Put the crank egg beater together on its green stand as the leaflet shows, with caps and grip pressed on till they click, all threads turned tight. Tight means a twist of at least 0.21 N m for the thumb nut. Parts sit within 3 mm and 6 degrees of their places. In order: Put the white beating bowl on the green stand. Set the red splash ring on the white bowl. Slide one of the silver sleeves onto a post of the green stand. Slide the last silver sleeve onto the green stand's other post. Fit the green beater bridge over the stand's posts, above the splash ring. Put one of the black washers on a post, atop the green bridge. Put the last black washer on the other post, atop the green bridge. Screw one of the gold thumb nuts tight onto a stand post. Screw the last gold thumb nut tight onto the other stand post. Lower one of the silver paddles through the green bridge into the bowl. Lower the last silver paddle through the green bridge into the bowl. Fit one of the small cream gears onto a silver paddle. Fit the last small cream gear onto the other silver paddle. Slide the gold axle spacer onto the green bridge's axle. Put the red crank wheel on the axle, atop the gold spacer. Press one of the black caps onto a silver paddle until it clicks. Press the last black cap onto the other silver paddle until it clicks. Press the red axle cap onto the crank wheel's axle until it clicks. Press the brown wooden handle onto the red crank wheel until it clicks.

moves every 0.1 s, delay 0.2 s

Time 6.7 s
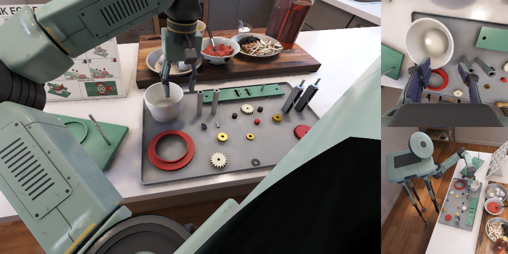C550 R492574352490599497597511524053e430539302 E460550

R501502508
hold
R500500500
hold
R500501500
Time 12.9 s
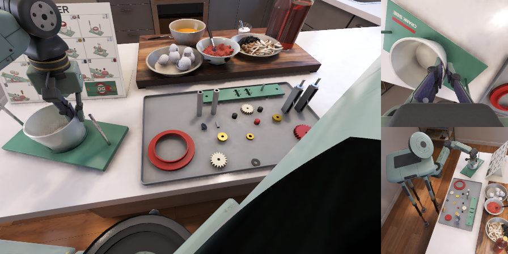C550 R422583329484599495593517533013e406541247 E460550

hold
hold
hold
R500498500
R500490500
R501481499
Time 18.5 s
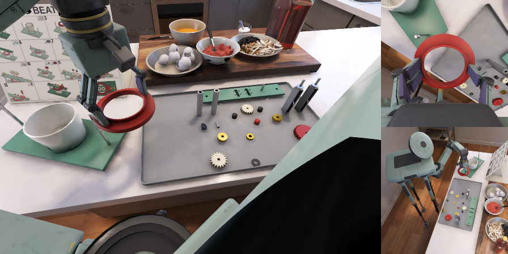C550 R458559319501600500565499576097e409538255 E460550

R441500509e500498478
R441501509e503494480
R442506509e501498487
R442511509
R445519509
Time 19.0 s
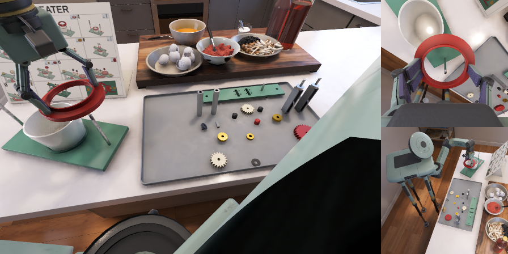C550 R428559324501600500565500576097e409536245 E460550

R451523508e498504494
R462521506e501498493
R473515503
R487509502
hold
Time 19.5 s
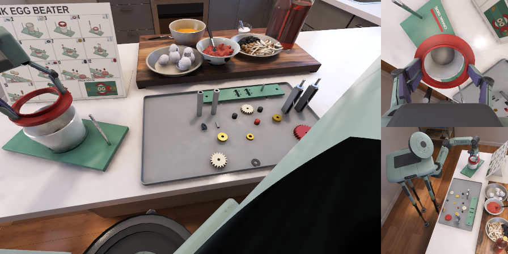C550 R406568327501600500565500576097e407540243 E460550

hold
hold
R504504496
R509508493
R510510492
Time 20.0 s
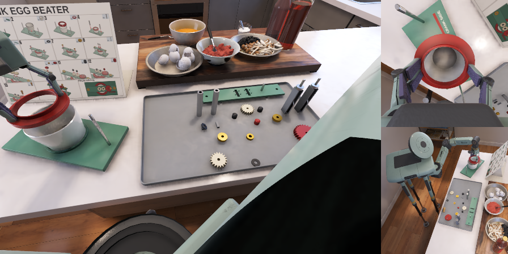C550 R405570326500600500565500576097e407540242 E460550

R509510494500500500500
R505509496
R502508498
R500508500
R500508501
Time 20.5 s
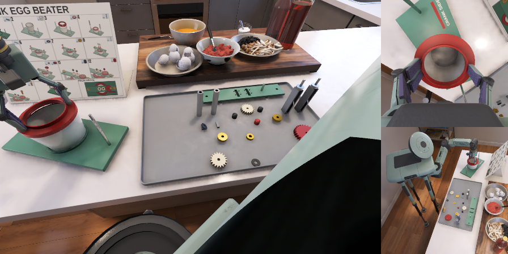C550 R409575324500600500565500576097e406543238 E460550

R500505500
hold
hold
hold
R500501500500500501511
hold
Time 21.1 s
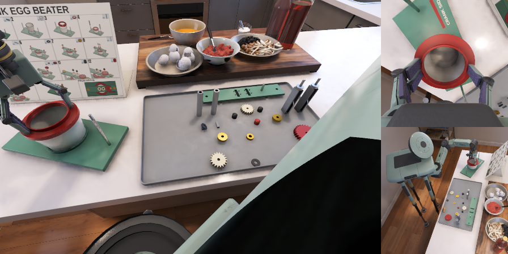C550 R409577324500600500565500576097e406544238 E460550

hold
hold
hold
hold
R500495500
R501487500
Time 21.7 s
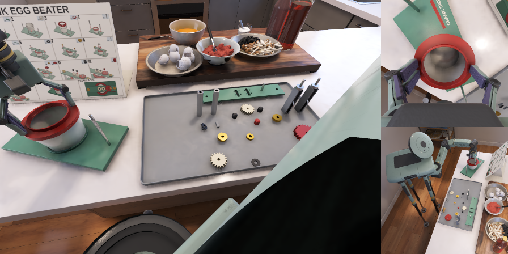C550 R409577324499600500565500576108e406543238 E460550

R510480503500499500460
R525478507500498499460
R539481510500498500460
R547487512500498500500
R550492513500498500500
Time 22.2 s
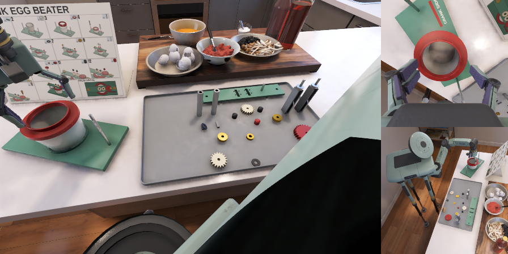C550 R416569326500600500563500577108e408538242 E460550

R551494513500498499500e510483520
R551496513500498499460e510485522
R552497513500497499460e505496530
R551499514500497499460e504499533
R552502514500497499460e505502537
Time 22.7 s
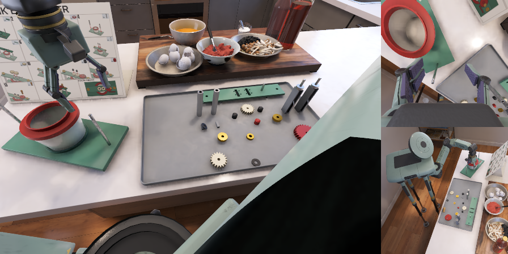C550 R442565333499600500560501580082e412530254 E460550

R552504513500498499468e507503538
R551505513500498499500e511501537
R550505513500497499500e513504540
R552505513e516502541
R552505514501498500500e519504543
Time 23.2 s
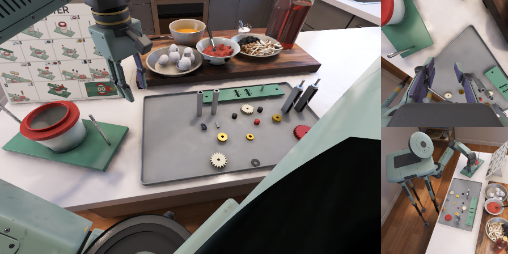C550 R469566340499600500556501583037e417531274 E460550

R552505514501497500500e522504543
R551505513500497499500e525501538
R549505512500498499500e527503537
R541504510501498499500e523508533
R530503508e518506524
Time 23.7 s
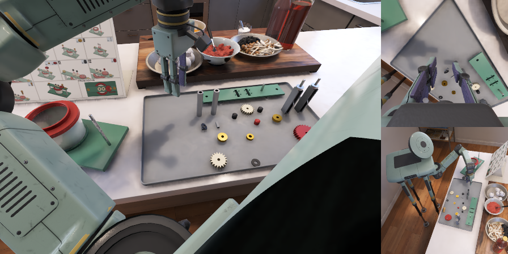C550 R496569347499600499552501585036e430532296 E460550

R517501505
R507500502
R501500500
hold
hold
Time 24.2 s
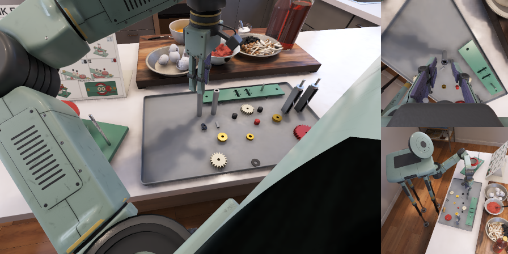C550 R507570351500600500551500586036e435533303 E460550

R500507500
R500514500
R500522501
R499525501
R500527500
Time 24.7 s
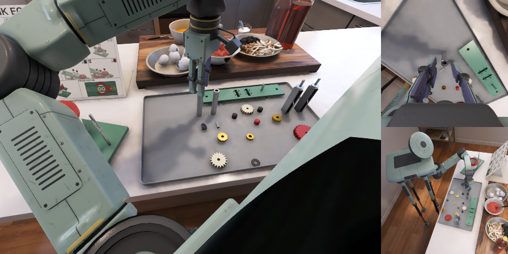C550 R507574351500600500551500586036e434536303 E460550

R500525500
R500521500
R500516500
R500510500
R500504499
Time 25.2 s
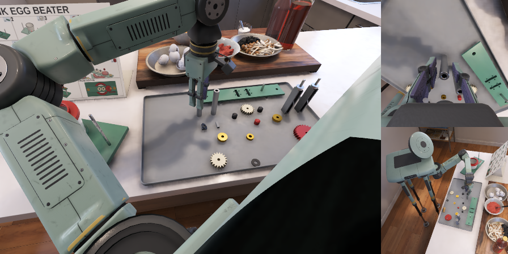C550 R507586351500600500551500586036e431541304 E460550

hold
R500500500
R500500501500499500464
hold
R500500500
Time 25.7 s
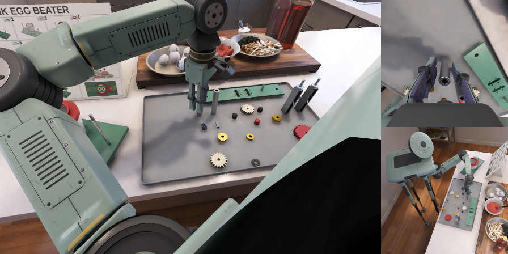C550 R507588351500600500551500586036e431541304 E460550

hold
hold
hold
hold
hold
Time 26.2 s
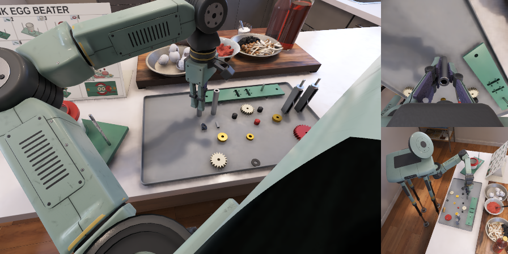C550 R507588351500600500550500587016e431541304 E460550

hold
hold
R500489500
R500476500
R500459499
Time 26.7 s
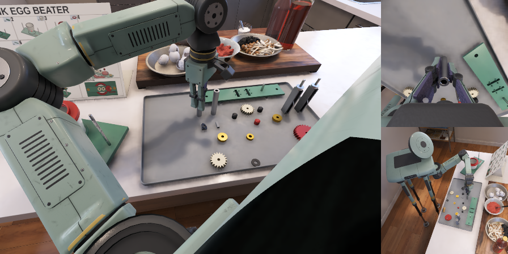C550 R507588351500600500550500587015e431541304 E460550

R498448499
R485450498
R468460496
R450477494
R440488493
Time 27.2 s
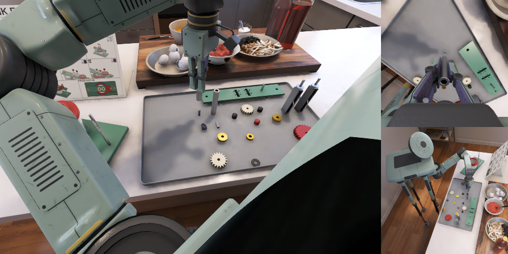C550 R503566350500600501550499586015e431533299 E460550

R435494493
R434495492
R435495492e478501461
R434494492e482496459
R434493492e485499464
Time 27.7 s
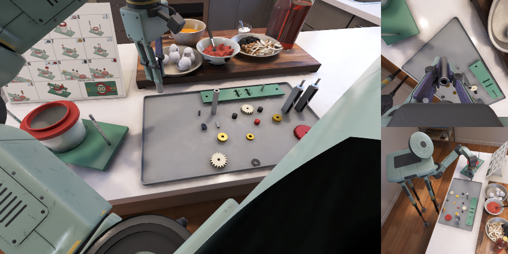C550 R472560346501600501550499586015e417537281 E460550

R434494492e488496464
R433495492e491496467
R434494492e493498473
R434494492e496498478
R433494493e499494481
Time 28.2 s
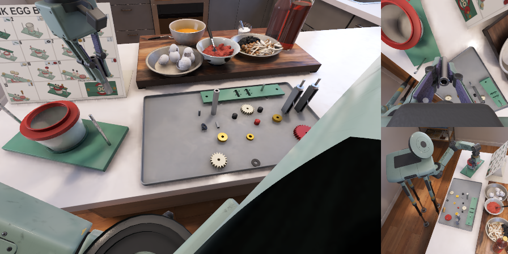C550 R437556341501600500550499587015e411536264 E460550

R434494492e501492485
R434494492e503491490
R434494492e504492496
R435494493e505492502
R436494493e506491509
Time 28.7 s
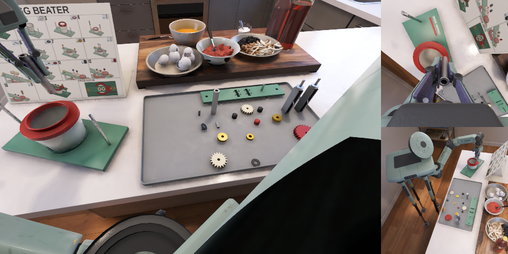C550 R403553336501600500550499586015e411533257 E460550

R440495493e507492515
R455496495e506495515
R470498497e504496513
R486499500
hold
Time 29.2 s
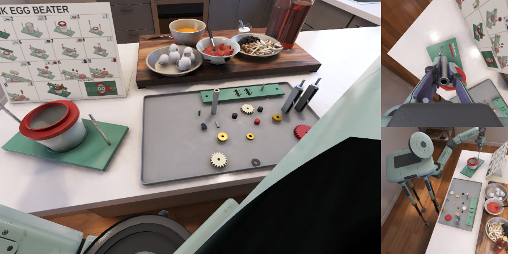C550 R374550332502600500550499587015e414530263 E460550

hold
hold
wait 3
R500500501
hold
hold
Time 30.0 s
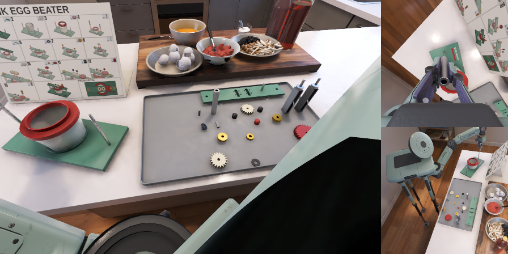C550 R372550332500600500550500587015e414530264 E460550

hold
R505503497499500501500
R509506495
R508507495
R503508497
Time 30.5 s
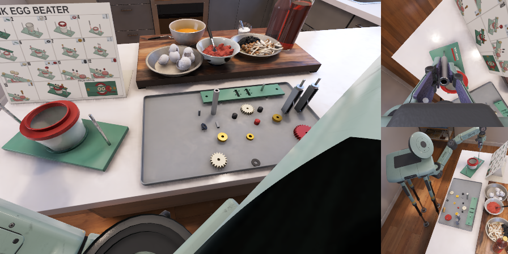C550 R373551332499600499550501586015e414530261 E460550

R500508500
R500508501
R501509500
R500510499
R500507500
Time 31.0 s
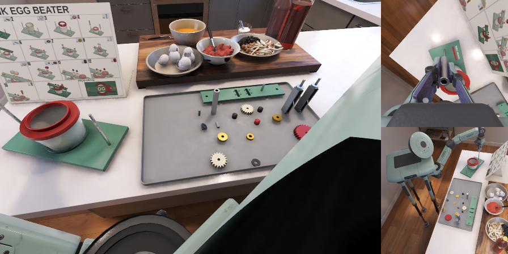C550 R375555331499600499550501587015e412532258 E460550

R499503501
hold
R499501500
R500501499
R500501498
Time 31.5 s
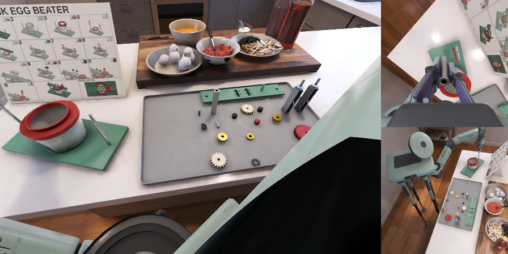C550 R374558331499600499550501587015e411533257 E460550

R501501499
R502501500
hold
R501500501
R500501501
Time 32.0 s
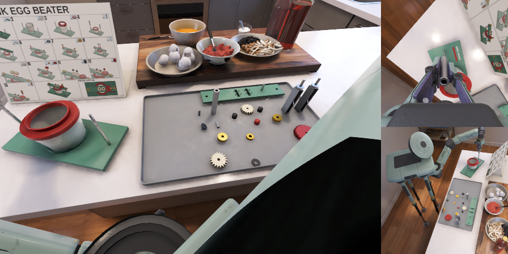C550 R375559331499600500550501587015e411533256 E460550

R499501501
hold
R500501500
hold
hold
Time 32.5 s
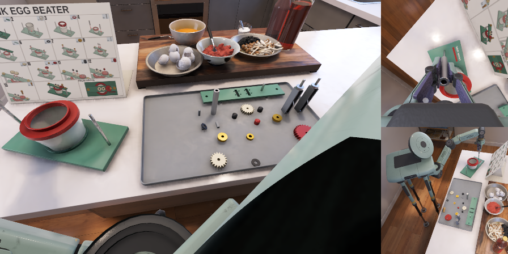C550 R375559331499600499550501587015e411533257 E460550

hold
R500507499
R500515499
R500526500
R500533500
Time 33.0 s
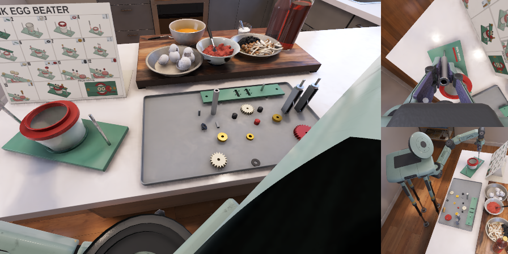C550 R375562331499600499550501586015e410534255 E460550

R500536500
R500536500
R500532500
R500525500
R501517500
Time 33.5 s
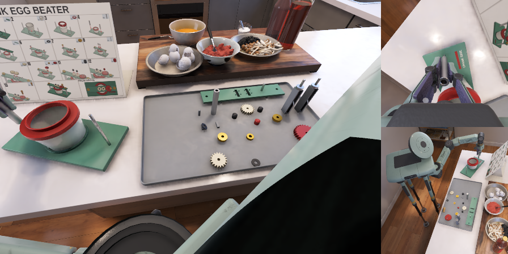C550 R375580331499600499550501587015e406542250 E460550

R501511500
R500505500
hold
hold
R500502500500501500512
hold
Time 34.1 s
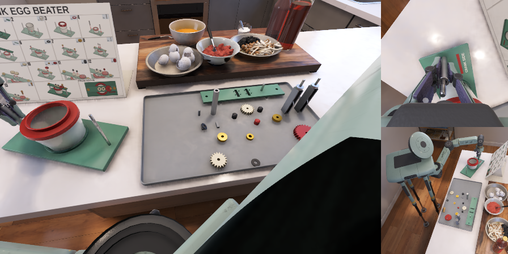C550 R375585331499600500550501587015e405545249 E460550

R500502500500500500500
hold
hold
R500499500
R500494500
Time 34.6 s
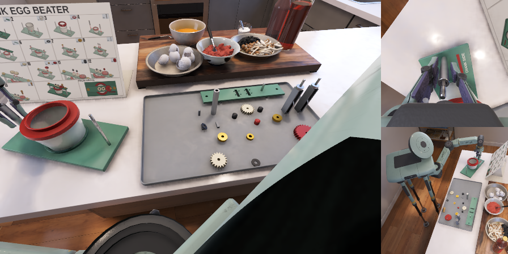C550 R375585331499600500550501586027e405545249 E460550

R500484500
R500471500
R500457500
R501447500
R503443501
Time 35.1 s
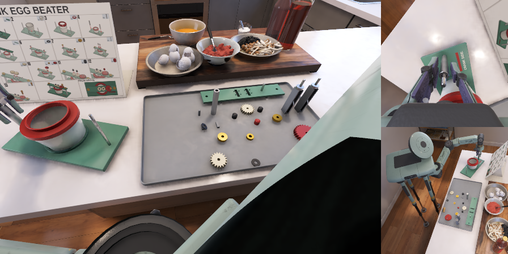C550 R375577331499600500550501586027e407540251 E460550

R516455502499500500509
R535475505
R550493507e506488490
R555502508500500500500
R556505507
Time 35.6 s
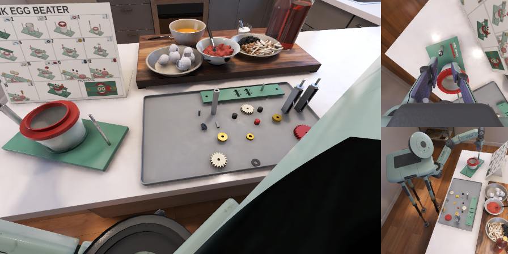C550 R384556332499600499550501586036e413530254 E460550

R556506508
R557507508
R558507508e498505507
R556506507e497506511
R556506508e501501512
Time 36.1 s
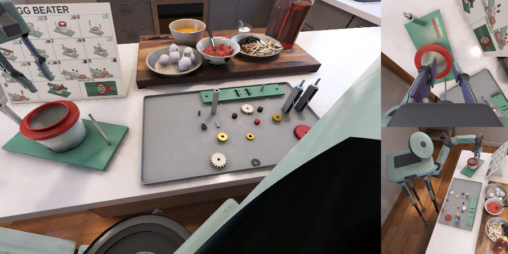C550 R414558337498600499550502586036e414528253 E460550

R557506508e502502517
R557507508e501507523
R556507508
R556506508e505503527
R557505508501500499500e506505532
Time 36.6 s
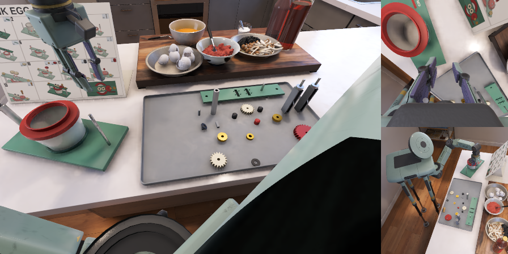C550 R443561341498600499550501586036e415529263 E460550

R557506508e510501532
R556507508e513502535
R557506508e515505539
R557506508
R556506508500500499500e522502538
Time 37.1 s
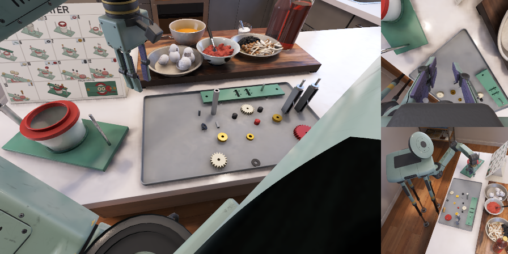C550 R473564346499600500550501586036e420531281 E460550

R556505508e525506540
R557506508e529503538
R555506508e531504536
R553505507e532507536
R543505506e527506527
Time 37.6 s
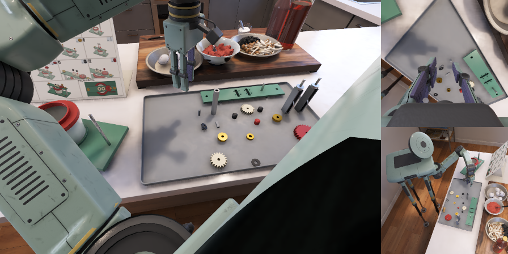C550 R503567350499600499550501586036e435531301 E460550

R532507504
R519506503
hold
hold
hold
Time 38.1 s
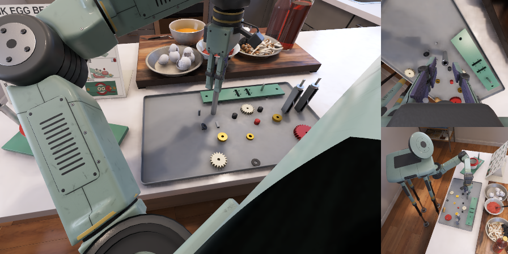C550 R520570353499600499550501586036e445533311 E460550

R500500500
hold
R500501500
R500507500
R500514500
R499521499
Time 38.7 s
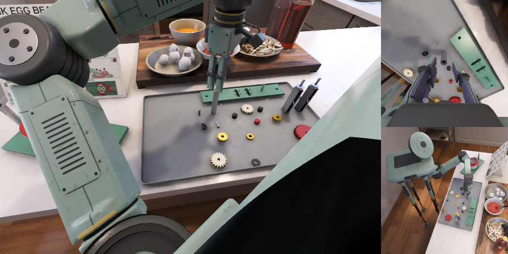C550 R520570353500600500550500586036e444533311 E460550

R499524499
R500526500
R500525500
R500521500
R500516500
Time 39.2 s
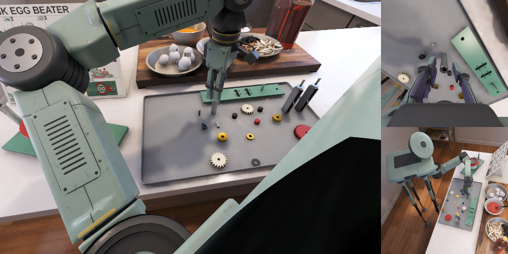C550 R520582353499600500550501586036e442538312 E460550

R500510500
R500504500
hold
hold
R500500500500500500464
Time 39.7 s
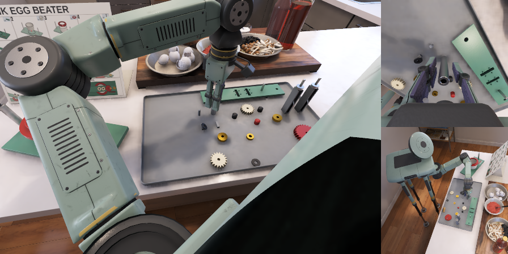C550 R520588353500600500550500586036e441540312 E460550

hold
hold
hold
hold
hold
hold
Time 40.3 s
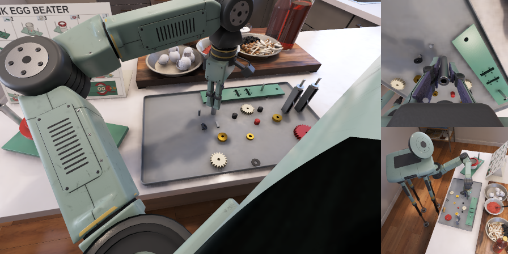C550 R520588353500600500550500586016e441541312 E460550

hold
hold
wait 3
R500500499
hold
hold
